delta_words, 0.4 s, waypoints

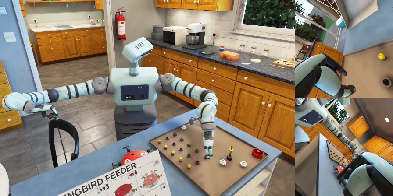R -468 551 864, 42 90 4, 90 -43 9, 0, tips 18 37 67, 15 40 105, 5 37 63. L 277 660 718, 18 98 -3, 17 0 99, 15, tips 13 -20 104, 13 -59 106, 5 -37 62. Base. Camera 752, 0 45 89, 100 1 0

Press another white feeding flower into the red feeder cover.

R right 0t501500500i500500500m500500500 L right 109 down 4 away 3 ccw 24 tipleft 6 open 1t499500500i500500500m500500500 B500500500
